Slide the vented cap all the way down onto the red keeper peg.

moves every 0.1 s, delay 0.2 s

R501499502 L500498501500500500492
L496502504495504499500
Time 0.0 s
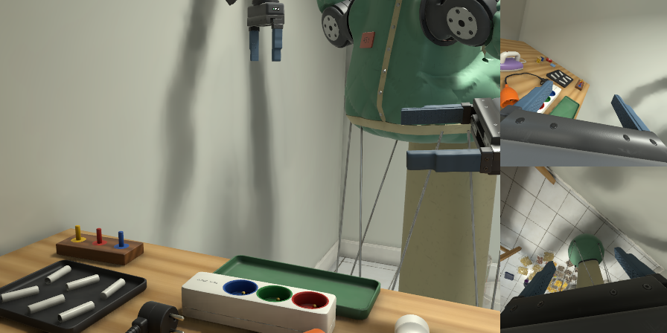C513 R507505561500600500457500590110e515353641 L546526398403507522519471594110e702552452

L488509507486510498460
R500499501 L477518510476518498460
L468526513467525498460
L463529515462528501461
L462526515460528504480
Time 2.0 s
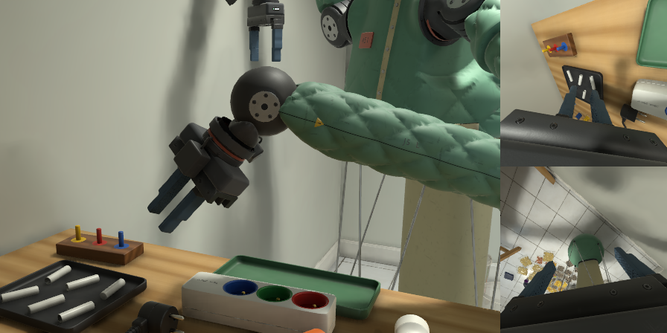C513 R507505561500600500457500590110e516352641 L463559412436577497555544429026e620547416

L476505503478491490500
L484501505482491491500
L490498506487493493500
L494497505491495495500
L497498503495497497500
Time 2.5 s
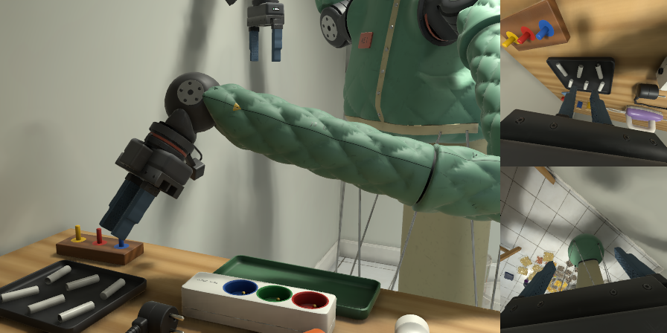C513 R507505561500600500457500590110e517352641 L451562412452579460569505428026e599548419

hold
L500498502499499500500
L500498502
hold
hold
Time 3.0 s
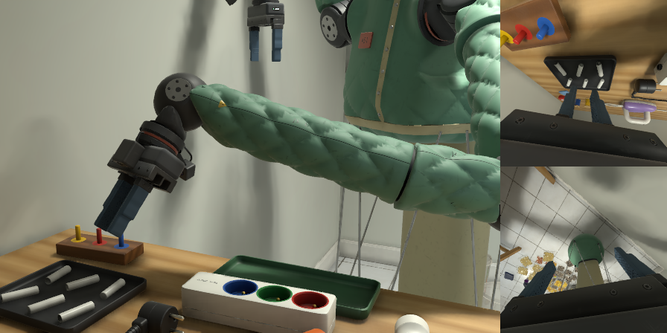C513 R507505561500600500457500590110e517352641 L450562413456578455571500430026e595549420

hold
hold
hold
L502496502
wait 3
L496507500
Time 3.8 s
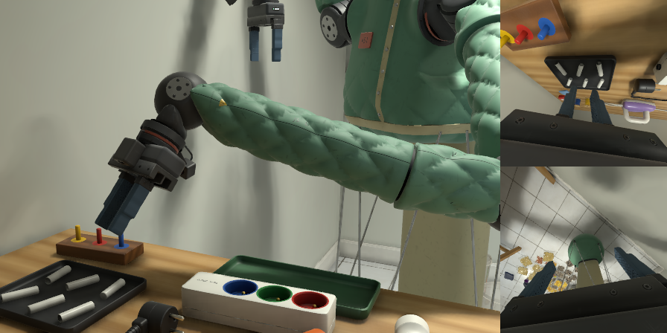C513 R507505561500600500457500590110e516352641 L450562413456578455571500430026e596548420

L492516499500501500500
L488524499500502500500
L487526497499502501500
L489524497499502501500
L491520497
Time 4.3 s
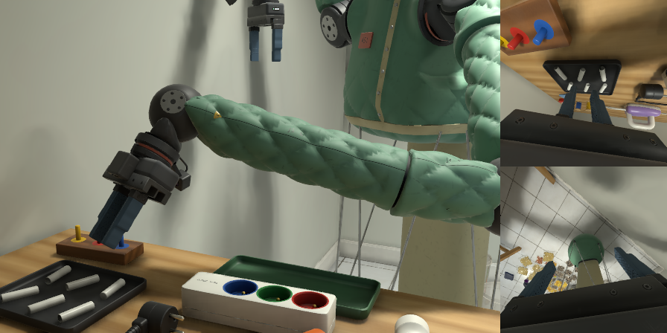C513 R507505561500600500457500590110e516352641 L446570412455578456570500428026e594552422

L494513498500502500500
L496509499
L498503499
L499502500
hold
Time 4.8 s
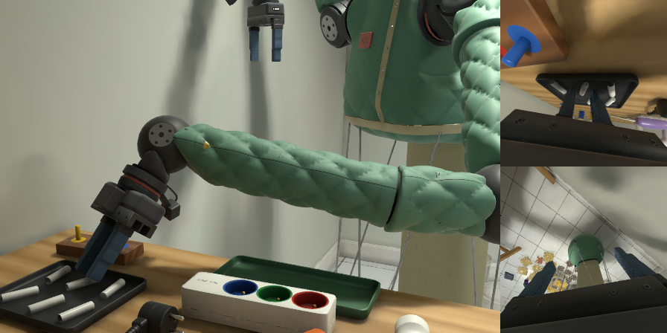C513 R507505561500600500457500590110e517352641 L442579410454577457568500427026e592554424

hold
L500497501499500501474
hold
hold
hold
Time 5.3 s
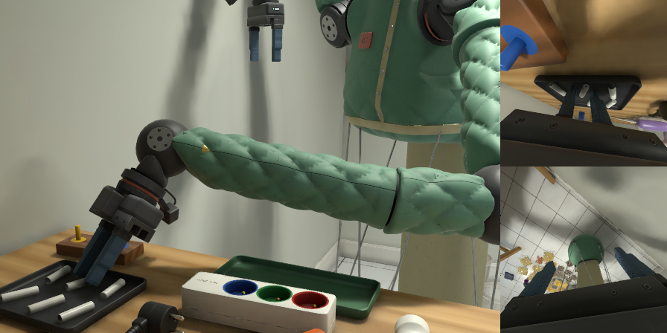C513 R507505561500600500457500590110e516352641 L442579410453577456568500427026e592554425

hold
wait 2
L501494501
L501489501
L501482501
L500479501e493492496
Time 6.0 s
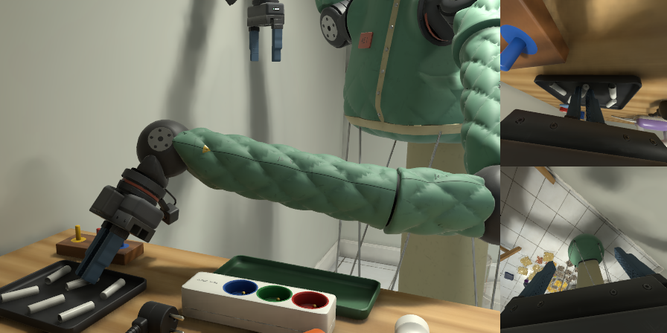C513 R507505561500600500457500590110e516352641 L442578410453577456568500427010e592553424

L500481501
L501486501
L501492502
hold
hold
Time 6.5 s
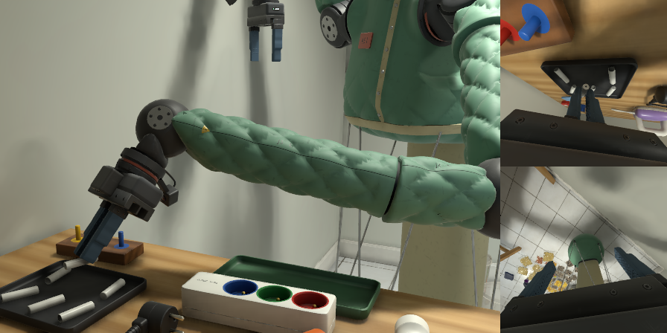C513 R507505561500600500457500590110e517352641 L442571410453577456568500427010e592550422

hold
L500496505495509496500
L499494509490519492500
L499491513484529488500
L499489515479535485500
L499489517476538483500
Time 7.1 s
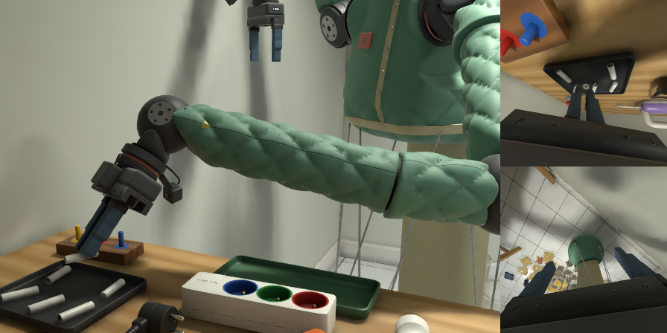C513 R507505561500600500457500590110e517352641 L441569412451576458554488417010e592546419

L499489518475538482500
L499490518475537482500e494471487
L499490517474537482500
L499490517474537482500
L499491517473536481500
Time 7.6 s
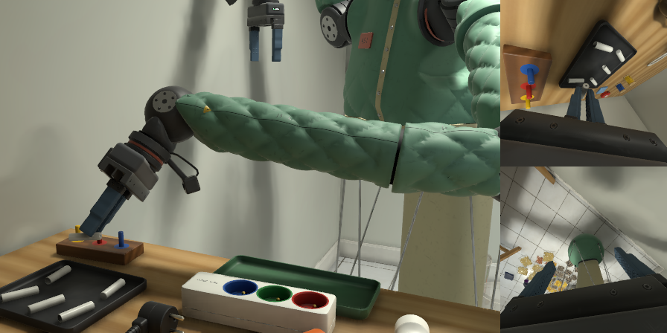C513 R507505561500600500457500590110e516352641 L441565420447574459484444419010e592531411

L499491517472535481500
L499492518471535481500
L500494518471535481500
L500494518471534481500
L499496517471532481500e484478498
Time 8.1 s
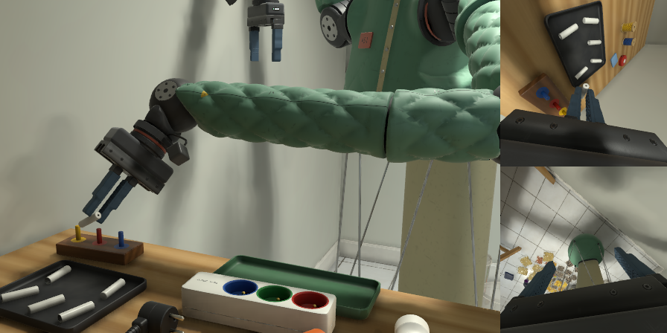C513 R507505561500600500457500590110e517352641 L440562428446572457427434481010e587519408

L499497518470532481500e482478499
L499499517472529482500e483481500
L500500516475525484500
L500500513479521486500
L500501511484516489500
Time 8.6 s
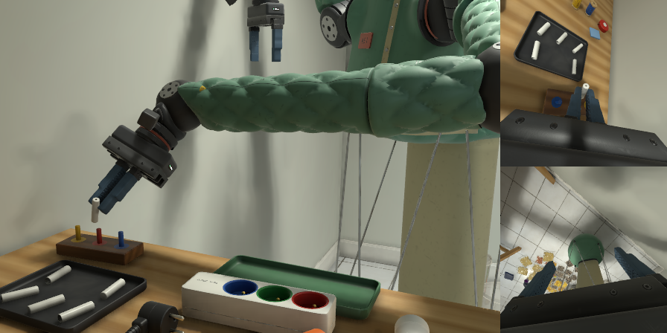C513 R507505561500600500457500590110e517352641 L439561437444567451421475556010e581508406

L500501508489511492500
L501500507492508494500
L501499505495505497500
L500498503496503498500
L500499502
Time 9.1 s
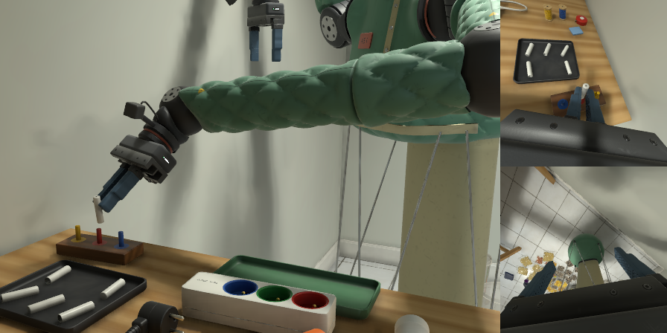C513 R507505561500600500457500590110e517352641 L439562441443565450432498574010e578505407

hold
hold
hold
L500499501498500503500
L499499501495500505500
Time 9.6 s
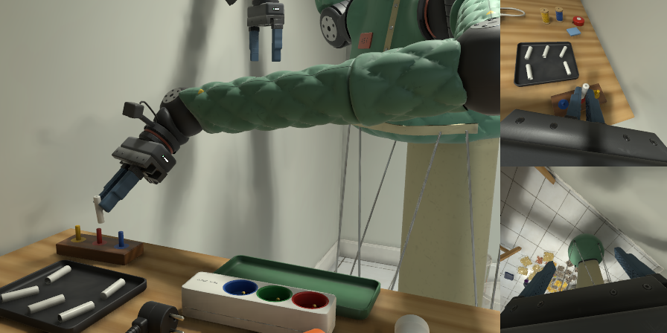C513 R507505561500600500457500590110e517352641 L439562441444565449433500574010e577504407

L499499502495500506500
L499499502496500505500
L500499501497500503500
hold
L500498501499500501500
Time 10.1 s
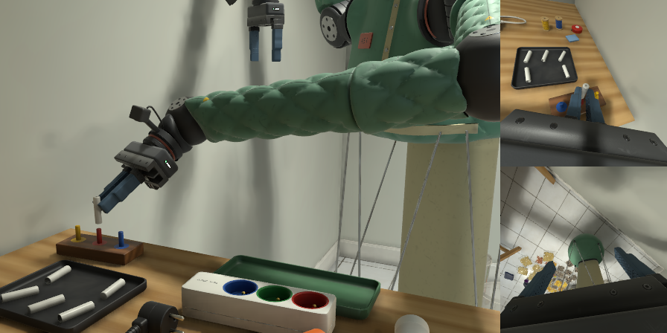C513 R507505561500600500457500590110e517352641 L438563441439557445433500574010e577507407

hold
hold
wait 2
L501499501
L501500501
L501501501
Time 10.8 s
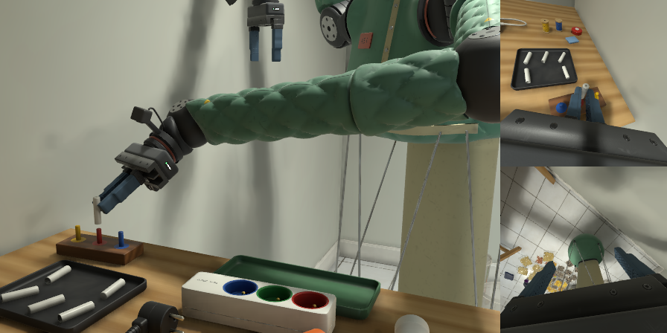C513 R507505561500600500457500590110e517352641 L438563441438556444433500574010e578507407

L501501501
L501502501
L501502501
L500502502
L500502502
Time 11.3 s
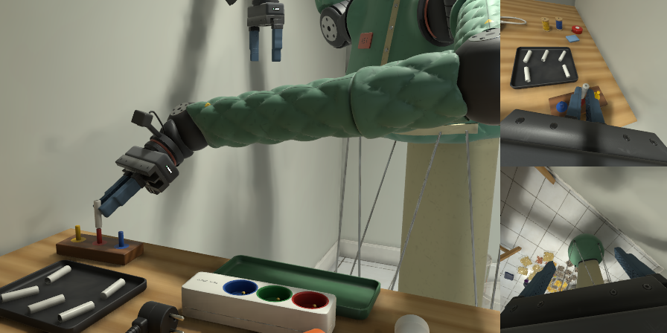C513 R507505561500600500457500590110e517352641 L438565441438556444433500574010e578508407

L500503501
L501503501
L501504501
L501504502
L500504502
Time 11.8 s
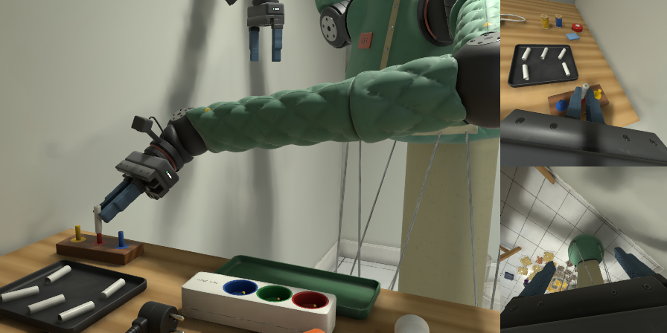C513 R507505561500600500457500590110e517352641 L438567441438556444433500574010e578509408

L500504501
L501504501
L501504501
L501504501
L501504501
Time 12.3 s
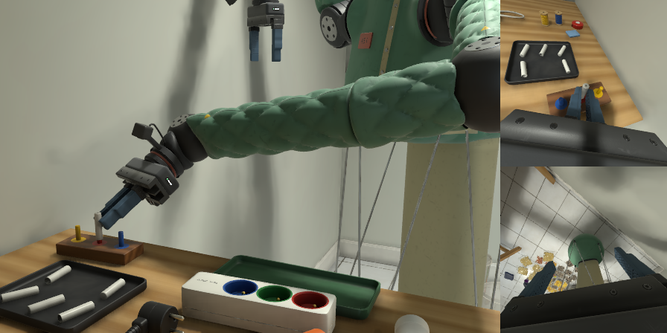C513 R507505561500600500457500590110e517352641 L438570441438556444433500574010e577510408

L501503501
hold
hold
L500501501
hold
L500499501500500500500
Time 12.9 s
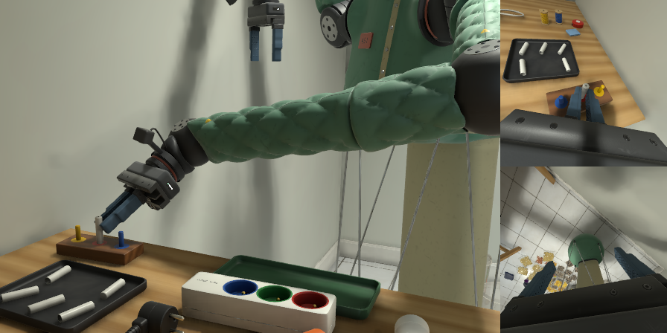C513 R507505561500600500457500590110e516352641 L438571441438555444433500574010e577511408

hold
hold
hold
L501498501
hold
hold
hold
L500498501500500500513
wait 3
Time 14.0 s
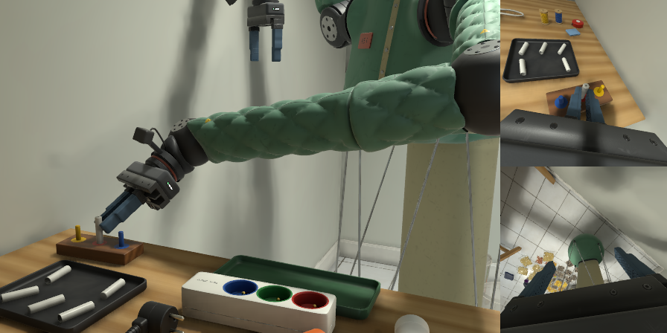C513 R507505561500600500457500590110e517352641 L438571441438555444433500574023e577511408

L502497502
L506492506
L511484510501500500511
L516469515
L520456518500500499536
L521448520
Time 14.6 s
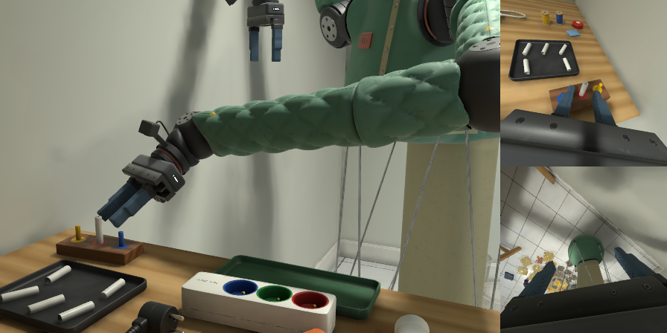C513 R507505561500600500457500590110e517352641 L442565444438556445433499574034e580509407

L519449517500500500522
L514457514
L509468509e499488498
L505484505e498492499
hold
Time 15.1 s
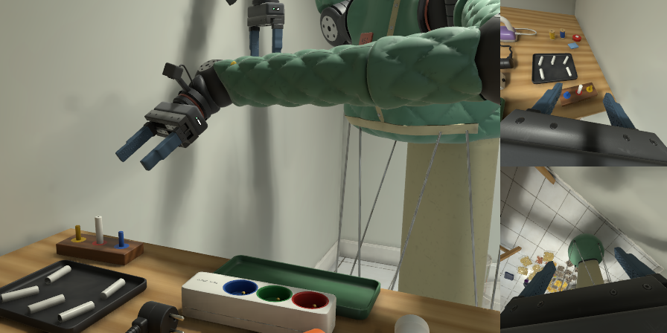C513 R507505561500600500457500590110e516352641 L450543452438556445433499575077e582501404

hold
hold
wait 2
L500498502
hold
L500498502
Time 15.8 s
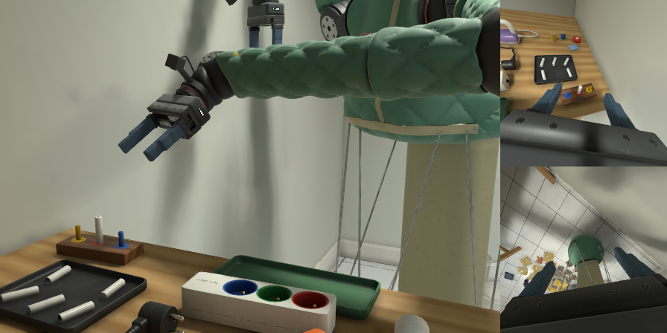C513 R507505561500600500457500590110e517352641 L451542452438556445433499574077e582499404

hold
hold
hold
hold
hold
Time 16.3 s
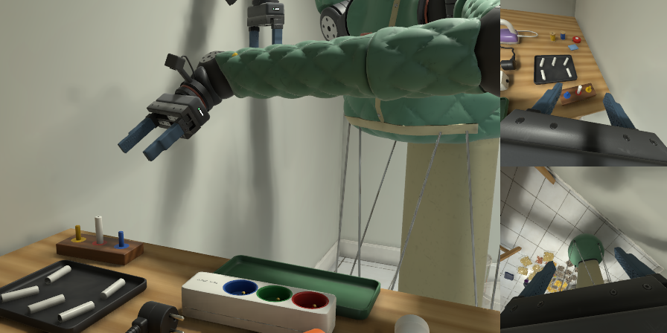C513 R507505561500600500457500590110e517352641 L451542452438556445433499574077e582499404

hold
hold
hold
hold
hold
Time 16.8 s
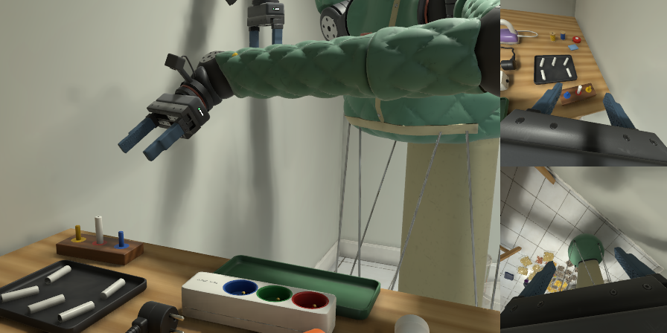C513 R507505561500600500457500590110e517352641 L451542452438556445433499575077e582499404

done
